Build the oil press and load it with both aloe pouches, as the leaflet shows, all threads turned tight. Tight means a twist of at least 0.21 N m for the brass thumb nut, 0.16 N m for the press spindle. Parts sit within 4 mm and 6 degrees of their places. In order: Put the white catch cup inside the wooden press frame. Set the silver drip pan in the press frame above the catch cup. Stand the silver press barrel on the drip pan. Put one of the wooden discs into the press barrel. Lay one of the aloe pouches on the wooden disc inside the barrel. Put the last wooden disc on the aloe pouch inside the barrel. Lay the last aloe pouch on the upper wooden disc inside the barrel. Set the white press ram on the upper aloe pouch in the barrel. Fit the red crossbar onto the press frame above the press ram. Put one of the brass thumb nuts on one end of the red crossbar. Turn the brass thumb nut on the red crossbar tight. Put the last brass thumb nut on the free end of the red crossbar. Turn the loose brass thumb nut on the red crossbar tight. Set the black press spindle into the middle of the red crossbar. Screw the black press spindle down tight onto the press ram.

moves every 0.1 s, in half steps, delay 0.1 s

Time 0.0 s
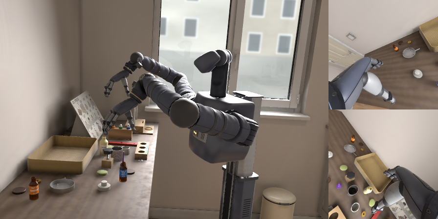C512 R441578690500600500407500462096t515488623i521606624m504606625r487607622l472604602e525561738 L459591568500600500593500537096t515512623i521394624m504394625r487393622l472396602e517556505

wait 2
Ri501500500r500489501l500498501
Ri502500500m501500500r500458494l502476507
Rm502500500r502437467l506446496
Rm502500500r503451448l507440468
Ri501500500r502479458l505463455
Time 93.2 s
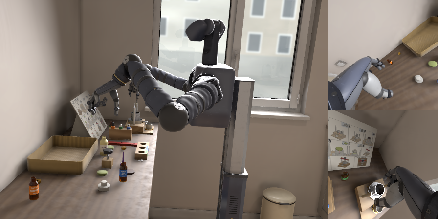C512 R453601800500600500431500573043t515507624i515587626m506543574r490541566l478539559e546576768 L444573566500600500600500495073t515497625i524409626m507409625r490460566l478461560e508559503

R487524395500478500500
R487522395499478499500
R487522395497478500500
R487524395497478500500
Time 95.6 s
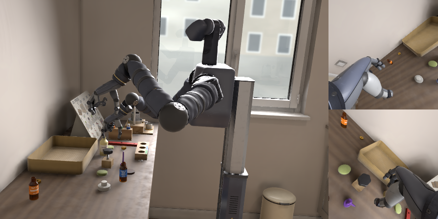C512 R436631661501600500402501482043t515507624i515587626m506543574r490541566l478539559e507612721 L444573566500600500600500495073t515497625i524409626m507409625r490460566l478461560e508559503

R488522397500480500500
R488520397500478500500
R488524400499478501500
R491540416499484501500
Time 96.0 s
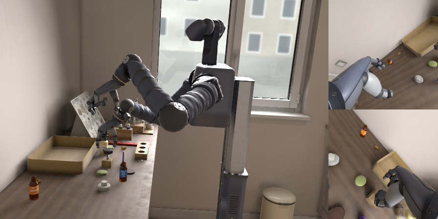C512 R433636638501600500406501467043t515507624i515587626m506543574r490541566l478539559e500613706 L444573566500600500600500495073t515497625i524409626m507409625r490460566l478461560e508559503

R493554442499488501500
R496554470
R499542493
R501522501
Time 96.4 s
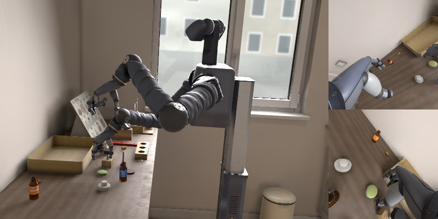C512 R431646627500600500408500460043t515507624i515587626m506543574r490541566l478539559e501615701 L444573566500600500600500495073t515497625i524409626m507409625r490460566l478461560e508559503

R501506501500500500500
hold
hold
R500512503
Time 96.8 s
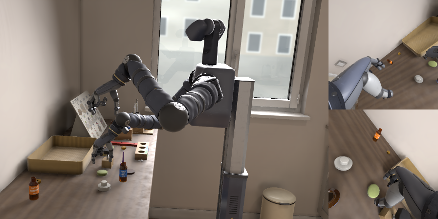C512 R432648627500600500409500460043t515507624i515587626m506543574r490541566l478539559e501615701 L444573566500600500600500495073t515497625i524409626m507409625r490460566l478461560e508559503

R499526504
R500536506
R500540503
R501542501
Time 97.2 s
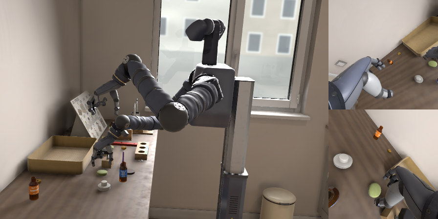C512 R431654628500600500409500460043t515507624i515587626m506543574r490541566l478539559e503616701 L444573566500600500600500495073t515497625i524409626m507409625r490460566l478461560e508559503

R501536499t500503500i500497500
R500532500t500511500i500489500
R500526500i500489500
R501514501t500501500i500499500
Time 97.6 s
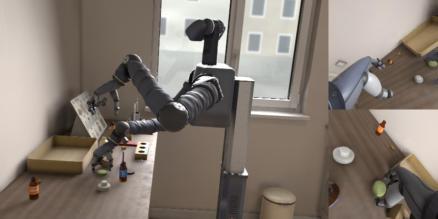C512 R431662627500600500408500460033t515513625i515580626m506543574r490541566l478539559e505618700 L444573566500600500600500495073t515497625i524409626m507409625r490460566l478461560e508559503

Rt501504499i501496499m500500498r500500498l501501498
Rm500500497r500500497
Rt501505499i501494499m500500497l501500497
Rt500506500i500494500m500500497r500500497l500500498
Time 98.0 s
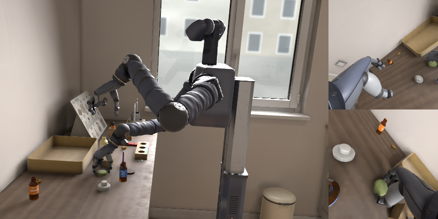C512 R432663628500600500408500460031t515515624i515578625m506543572r490541564l479540557e505618700 L444573566500600500600500495073t515497625i524409626m507409625r490460566l478461560e508559503

Rm500500497r500500497l500500498
Rm500500497l500501498
Rm500500497r499501498
hold
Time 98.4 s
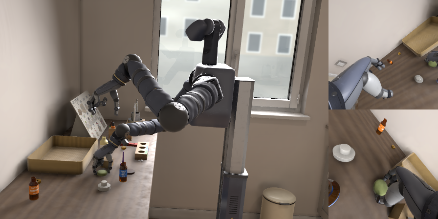C512 R432663627500600500409500460030t515516624i515577626m506543567r490541560l479540554e505618700 L444573566500600500600500495073t515497625i524409626m507409625r490460566l478461560e508559503

hold
R500482500e491492506
R500460500
R499430504
R501410510500502500500
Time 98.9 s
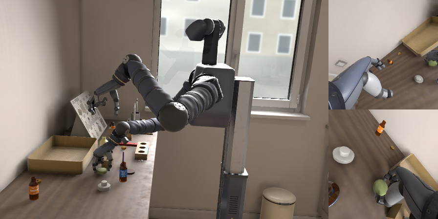C512 R432657628500600500408500460030t515516624i515577626m506543567r490541560l479540554e503616701 L444573566500600500600500495073t515497625i524409626m507409625r490460566l478461560e509559503

R504398524500506500500
R507402541499508499500
R507414561499512499500
R509428578500516500500
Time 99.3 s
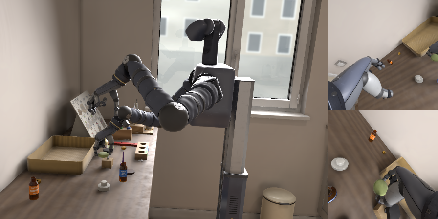C512 R432636634500600499407499464030t515516624i515577626m506543567r490541560l479540554e500612707 L444573566500600500600500495073t515497625i524409626m507409625r490460566l478461560e509559503

R511444591501518499500e507486558
R513460599501520499500e517488565
R513472605500520500500e528490568
R515480606500522500500
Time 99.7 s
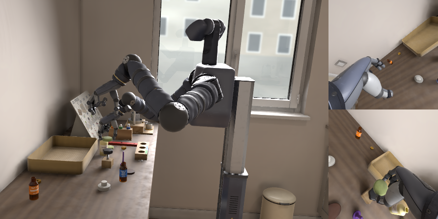C512 R435624655499600500402499478030t515516624i515577626m506543567r490541560l479540554e504610721 L444573566500600500600500495073t515497625i524409626m507409625r490460566l478461560e509559503

R513482608501522499500
R513482608501522499500
R515482606501522499500
R513484605500522500500
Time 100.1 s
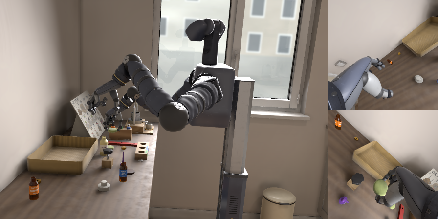C512 R438620678500600500400500494030t515516624i515577626m506543567r490541560l479540554e513607735 L444573566500600500600500495073t515497625i524409626m507409625r490460566l478461560e509559503

R513482605500522500500
R513482608500520500500
R513482608501520499500
R515482606501522499500
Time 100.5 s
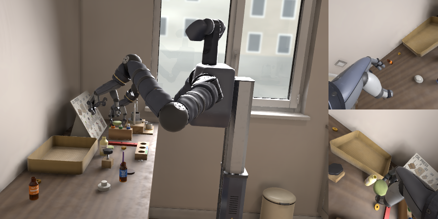C512 R441617702500600499401500510030t515516624i515577626m506543567r490541560l479540554e523602747 L444573566500600500600500495073t515497625i524409626m507409625r490460566l478461560e509559503

R513482605500522500500
R513482605500522500500
R515482606500522500500e546460541
R513482608501522499500
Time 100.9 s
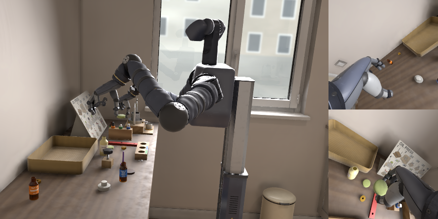C512 R444613725500600499404500527030t515516624i515577626m506543567r490541560l479540554e534595757 L444573566500600500600500495073t515497625i524409626m507409625r490460566l478461560e509559503

R513482608501522499500
R513482605500522500500t499505499i501494499m500501499r500501499l500500499
R513482605501522501500
R515482606503522500500
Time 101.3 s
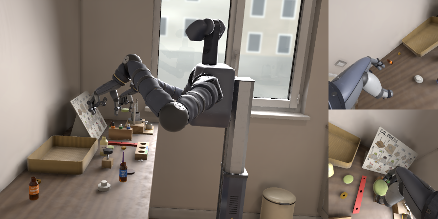C512 R447609748500600499410500543030t515515624i515577625m506544566r490542559l478541554e542587763 L444573566500600500600500495073t515497625i524409626m507409625r490460566l478461560e509559503

R515482606501522499500
R515482606500522500500
R512482606500522500500
R512482606500522500500
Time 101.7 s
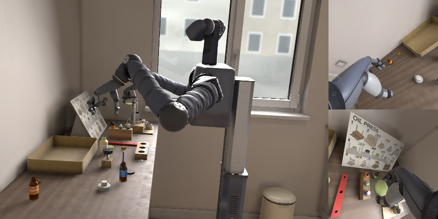C512 R450605772500600499418500557031t514515624i515577625m506544566r490542559l478540553e546583765 L444573566500600500600500495073t515497625i524409626m507409625r490460566l478461560e509559503

R513480605501522501500
R515482606503522500500
R515484606501522499500t501506500i500495500
R515488606501522499500
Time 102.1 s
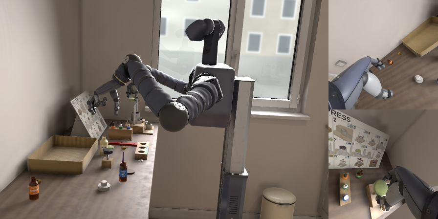C512 R453601796500600499428500570031t514515624i515577625m506544566r490542559l478540553e545578767 L444573566500600500600500495073t515497625i524409626m507409625r490460566l478461560e509559503

R513502605503520500500
R513524599501520501500
R511554582501518501500
R507578561503514500500
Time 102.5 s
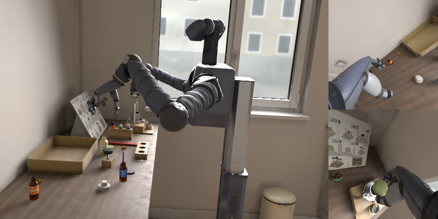C512 R456603818499600499440500580030t514516624i515577626m506544566r490542559l478540553e542576767 L444573566500600500600500495073t515497625i524409626m507409625r490460566l478461560e509559503

R503594537501508499500
R500594517
R499574504
R500548500
